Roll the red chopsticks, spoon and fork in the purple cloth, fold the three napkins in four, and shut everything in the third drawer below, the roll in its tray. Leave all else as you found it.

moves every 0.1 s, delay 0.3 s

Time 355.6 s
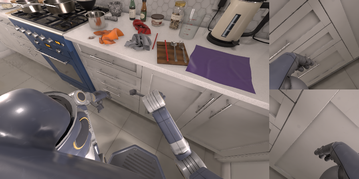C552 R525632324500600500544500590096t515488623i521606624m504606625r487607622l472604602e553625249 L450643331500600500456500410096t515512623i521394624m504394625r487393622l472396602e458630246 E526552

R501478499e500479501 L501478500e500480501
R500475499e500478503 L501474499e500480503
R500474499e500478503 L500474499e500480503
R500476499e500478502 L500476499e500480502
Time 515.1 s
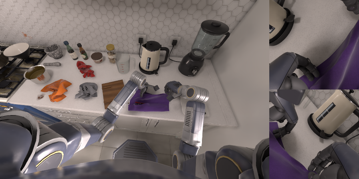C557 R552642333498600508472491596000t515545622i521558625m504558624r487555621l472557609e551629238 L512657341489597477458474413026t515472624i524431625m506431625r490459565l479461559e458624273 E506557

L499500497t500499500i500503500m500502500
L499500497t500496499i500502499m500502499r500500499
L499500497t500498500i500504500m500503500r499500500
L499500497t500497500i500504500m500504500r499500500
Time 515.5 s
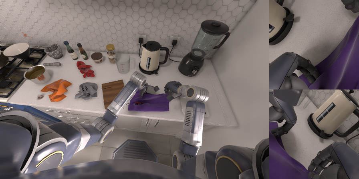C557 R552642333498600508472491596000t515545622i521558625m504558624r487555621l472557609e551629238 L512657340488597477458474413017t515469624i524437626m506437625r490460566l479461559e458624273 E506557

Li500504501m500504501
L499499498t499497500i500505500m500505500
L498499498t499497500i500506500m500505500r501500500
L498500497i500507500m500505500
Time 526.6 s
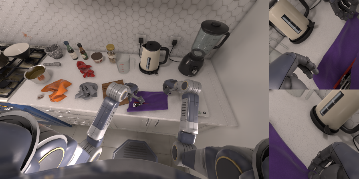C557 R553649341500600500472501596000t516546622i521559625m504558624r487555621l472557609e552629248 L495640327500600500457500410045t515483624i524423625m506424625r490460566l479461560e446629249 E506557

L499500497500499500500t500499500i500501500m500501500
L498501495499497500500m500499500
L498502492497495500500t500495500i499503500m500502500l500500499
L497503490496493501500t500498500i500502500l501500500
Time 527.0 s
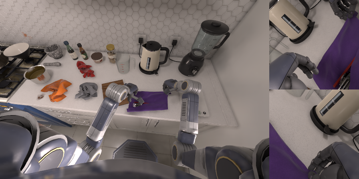C557 R553649341500600500472501596000t516546622i521559625m504558624r487555621l472557609e552629248 L494640326499600499458499409044t515483624i524423625m506424625r490460566l479461560e446629248 E506557

L496505489495491501500t500496500i500502500l500500499
L496505489495490501500t500499500i500502500m500502500l500500501
L495505488495490501500t500496500i500502500l500500499
L495505488495491502500t500499500i500502500m500502500l500500501
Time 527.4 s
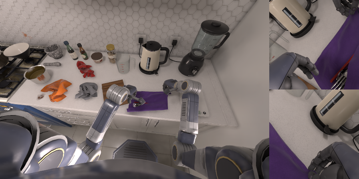C557 R553649341500600500472501596000t516546622i521559625m504558624r487555621l472557609e552629248 L493641323499600495465495406039t515480624i524426625m506425625r490460566l479461559e446629248 E506557

L495505488495491502500t500496500i500502500l500500499
L495505488495491501500t500501500i500501500m500502500l500500501
L496505489495491501500t500497500i500502500l500500499
L496506490496492501500t500501500i500499500l501500500
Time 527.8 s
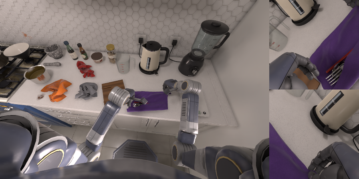C557 R553649341500600500472501596000t516546622i521559625m504558624r487555621l472557609e552629248 L491644317498599486481486403034t515477624i524429625m506428625r490460566l479461560e445629246 E506557

L497507492497495501500t500501500i500499500
L498508494498497501500i500499500
L499509497i500501500
L500510498
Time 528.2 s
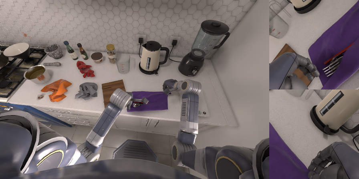C557 R553649341500600500472501596000t516546622i521559625m504558624r487555621l472557609e552629248 L490647313499598480492480402032t515476624i524429625m506429625r490460566l479461559e444629246 E506557

L500510497
L500509497
L499509498
L499508498
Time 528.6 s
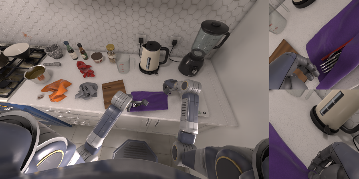C557 R553649341500600500472501596000t516546622i521559625m504558624r487555621l472557609e552629248 L489651312499598479494479402033t515477624i524429625m506429625r490460566l479461559e443629243 E506557

L499506498
L500504499
hold
hold
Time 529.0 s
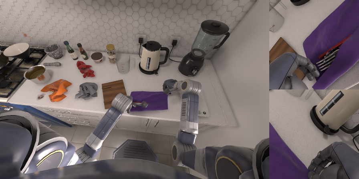C557 R553649341500600500472501596000t516546622i521559625m504558624r487555621l472557609e552629248 L489655312499598479494479402033t515477624i524430625m506429625r490460566l479461559e442629241 E506557

hold
Lt500498500i500501500
Lt500494499i500503499m500502499r500500499l500500499
Lt500499500i500501500m501500500r500500501l499500500
Lt500494499i500503500m500503500r500500499l500500499
Lt500501500i500499500m500499500r500500501l500500501
Lt500495499i500502499m500502499r500500499l500500499
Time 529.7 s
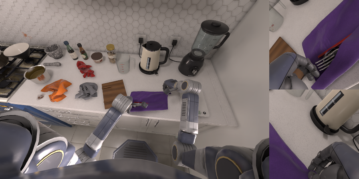C557 R553649341500600500472501596000t516546622i521559625m504558624r487555621l472557609e552629248 L489655312499598479494479402030t515475624i524431625m506429625r490460565l479461559e442629240 E506557

Lt500502500i500499500m500499500r500500501l500500501
Lt500497500i500502500m500502500r500500499l500500499
Lt500493499i499504500m500504500r500500497l500500498
Lt501489498i499507499m500506499l501500497
Lt500503501i500500501m500501501r500500502l500500501
Lr500500502
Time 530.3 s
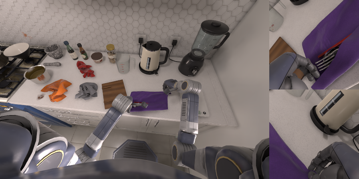C557 R553649341500600500472501596000t516546622i521559625m504558624r487555621l472557609e552629248 L489655312499598479494479402024t515471623i524433625m506432624r490460565l479461559e442629240 E506557

L500500498t499505502i501498501r500500503
Lt500495499i500503499m500502499r499500500
Lt500499500i500502500m500501500r500500501
Lt500496499i500503499m500503499r500500499
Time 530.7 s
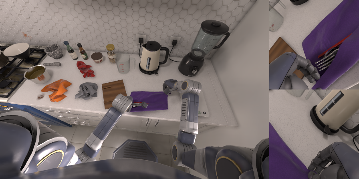C557 R553649341500600500472501596000t516546622i521559625m504558624r487555621l472557609e552629248 L489655312499598479494479402020t515469624i523435625m506434625r491460565l479461558e442629240 E506557

Lt500501501i500501501m500502501r500500501
Lt500498500i500501500m500501500r499500500
Lt501493498i499504499m500503499r500499498l501500498
Lt500501500i500500499m500501500r500500501l501500501
Lt500501500i501500500r500500501
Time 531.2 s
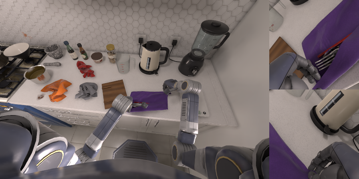C557 R553649341500600500472501596000t516546622i521559625m504558624r487555621l472557609e552629248 L489655312499598479494479402016t515468624i524438625m506437625r490460566l478461559e442629240 E506557

L500500498t500498500i500501500m500501500r500500499l500500501
Lt500501500i500499500m500500501r500500499
Lt500496499i499501500m500503499r500500499l500500499
Lt500501500i500499500m500501500r500500501l500501500
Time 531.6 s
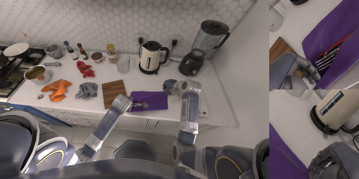C557 R553649341500600500472501596000t516546622i521559625m504558624r487555621l472557609e552629248 L489655311499598479494479402013t515466624i524439625m506438625r490460566l479461560e442629240 E506557

Lt500495499i500502500m500502499r500500499l500500499
Lt501491498i500505499m500504499r500500497l501500497
Lt501490497m500504498
Lt499506502i500498501m500499501r500500502l500500502
Lt499504502i500499501m500500501r500500502l500500502
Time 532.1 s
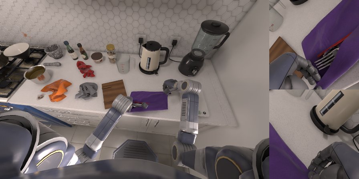C557 R553649341500600500472501596000t516546622i521559625m504558624r487555621l472557609e552629248 L489656311499598479494479402004t516460622i523441624m506441624r490460564l479461558e442629240 E506557

Lt500498500i500502500m500502500r500499499l500499499
Lt501489496i499506498m500506498r500500497
Lt499503501i500501500m500501501r500500502l500500501
Lt499503502m500499501r500500503
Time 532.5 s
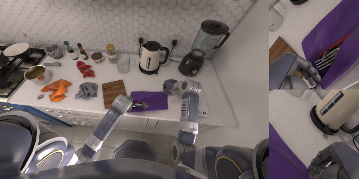C557 R553649341500600500472501596000t516546622i521559625m504558624r487555621l472557609e552629248 L489656311499598479494479402005t515461623i523441625m506442625r490460565l479461559e442629240 E506557

Lt500498500i500501500m500501500r500499500l501500500
L500499498t501489496i499505498m500505497r500500497l501500497
Li499506498r500500497
Lr500500497l500500498
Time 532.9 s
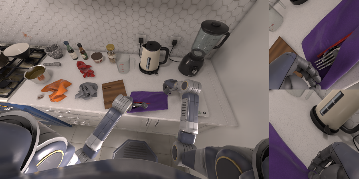C557 R553649341500600500472501596000t516546622i521559625m504558624r487555621l472557609e552629248 L489656311499598479494479402001t515460623i523444625m506444625r490460565l479461559e442629240 E506557

L499500499m499503499r500500497l500500498
Ll500499498
Lr500500497l500499498
Ll500499498
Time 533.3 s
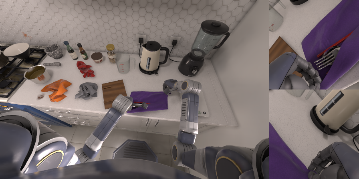C557 R553649341500600500472501596000t516546622i521559625m504558624r487555621l472557609e552629248 L489655311499598479494479402000t515455622i523446624m506447623r490459561l479460555e442629240 E506557

Lr500499498l500499498
Ll500499498
Lr499499499
Lr499499499
hold
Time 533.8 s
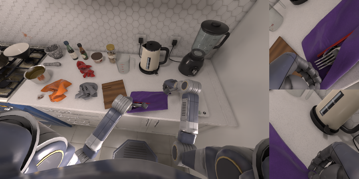C557 R553649341500600500472501596000t516546622i521559625m504558624r487555621l472557609e552629248 L489656311499598479494479402000t515455622i523446624m506447623r491459558l478459552e442629240 E506557

Lr500499499
Lr500499499
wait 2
L500499499
L500497501
L500495503
L500494505
L501493506
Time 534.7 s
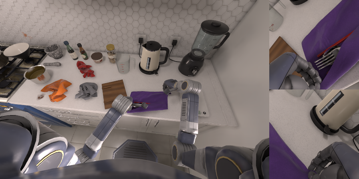C557 R553649341500600500472501596000t516546622i521559625m504558624r487555621l472557609e552629248 L489655311499598479494479402000t515455622i523446624m506447623r490457556l478458551e442629240 E506557

L501492506t500505503i501500501m501499502r500502510l501503509
L500495503t500503503i501501501m501501502
Lt500501502i501502501m501502501
Lt500500501i500503500m500501500
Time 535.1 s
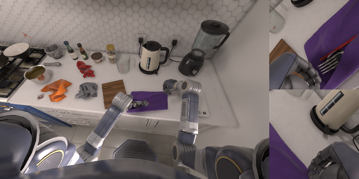C557 R553649341500600500472501596000t516546622i521559625m504558624r487555621l472557609e552629248 L490653314499598479494479402000t515455622i523446624m506447623r490458556l478459551e443629243 E506557

Lt500499499i499500499
Lt500501500i499499500m500499500
L500499498501500500500t500504500i500496500m500496500
L500499497502500500500t500507500i500495500m500494500
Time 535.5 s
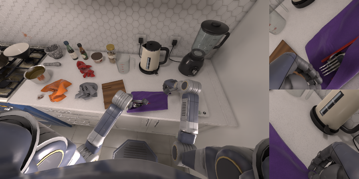C557 R553649341500600500472501596000t516546622i521559625m504558624r487555621l472557609e552629248 L490652314499598479494479402000t515458625i524448625m507447625r490459566l479462560e444629244 E506557

L500499496503500500500
L499499496503500500500t500506500i500495500m500495500
L499498496503500499500t500505500i500495500m500496500
L499499496503500499500t500504500m500496500
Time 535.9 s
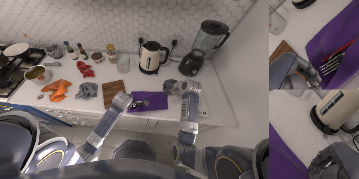C557 R553649341500600500472501596000t516546622i521559625m504558624r487555621l472557609e552629248 L490652314499598481494481402005t515463624i523443625m506443625r490459566l479462560e443629243 E506557

L499499496503500500500t500505500i500495500m500495500
L500499496503500500500
L500499496503500500500t500505500i500495500m500496500
L499499496503500500500
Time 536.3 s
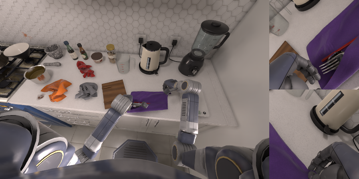C557 R553649341500600500472501596000t516546622i521559625m504558624r487555621l472557609e552629248 L489651313499599485494485401016t515468624i523438625m506438625r490459566l479462560e442629240 E506557

L499499496503500500500t500504500i500496500m500496500
L500499496503500500500t500503500
L500499496503500500500t500503500i500498500m500497500
L499500496503500499500
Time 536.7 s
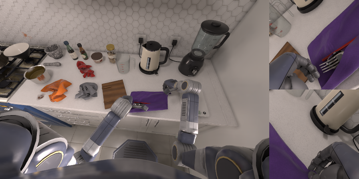C557 R553649342500600500472501596000t516546622i521559625m504558624r487555621l472557609e552629248 L489651312499599490494490401026t515474624i523432625m506433625r490459566l479462560e440628237 E506557

L499501497
L499503497501500500500
L500506496
L500507496
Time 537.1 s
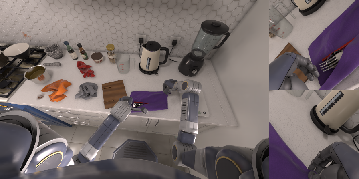C557 R553649342500600500472501596000t516546622i521559625m504558624r487555621l472557609e552629248 L489651310500600494494494400032t515477624i523430625m507430625r490459566l479462560e438628234 E506557

L500508497
L499508497
L499508497
L499507497
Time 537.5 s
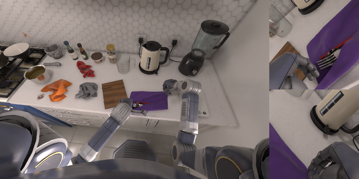C557 R553649342500600500472501596000t516546622i521559625m504558624r487555621l472557609e552629248 L489654309500600494493494400032t515477624i523430625m507429625r490459566l479462560e437627232 E506557

L500507497
L500505498
hold
L500500499
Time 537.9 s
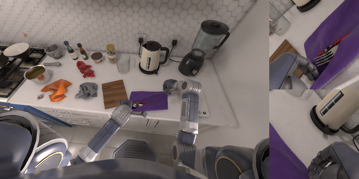C557 R553649342500600500472501596000t516546622i521559625m504558624r487555621l472557609e552629248 L489658308500600494494494400032t515477624i523430625m507429625r490459566l479462560e436626229 E506557

L500500499
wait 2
Lt500498500i500499500
Lt501493499i500501500m500503499r500500499l500499499
Lt500499500i500499500m499500500r500501500l500499500
Lt500494499i500502500m500503500r500500499l500500499
Lt500500501i500504500r500500501l501500500
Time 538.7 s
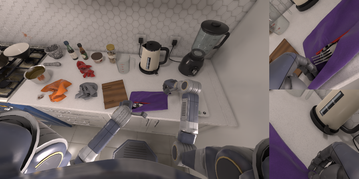C557 R553649342500600500472501596000t516546622i521559625m504558624r487555621l472557609e552629248 L489658308500600494494494400031t515476624i523430625m507429625r490459566l479461560e435626229 E506557

Lt500497500i500501500m500501500r500500501
Lt500502500r500500501
Lt500501500i500501500m500501500
Lt500499500i500504500m500504500
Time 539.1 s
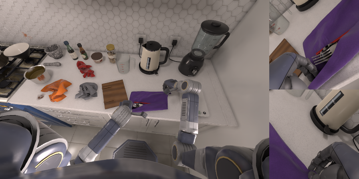C557 R553649342500600500472501596000t516546622i521559625m504558624r487555621l472557609e552629248 L489658308500600494494494400025t515471624i523432625m506432625r490460565l479461559e435626229 E506557

L499500500501500500500
Li500499500m500501500
L500500499t500501500i500499500m500501500
Lt500498500i500501500m500501500
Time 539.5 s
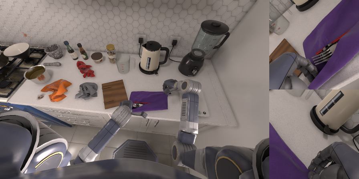C557 R553649342500600500472501596000t516546622i521559625m504558624r487555621l472557609e552629248 L489658308500600495493495400022t515471624i523434625m506435625r490460566l479461559e435626229 E506557

Lt500501500i500499500m500501500
Lt500498500i500504500m500502500
Lt500495499i500502500m500502499r500500499
Lt499500500i500500501m500501500
Lt500499500i501500500
Lt500494498i500504499m500503499r500500499l500500499
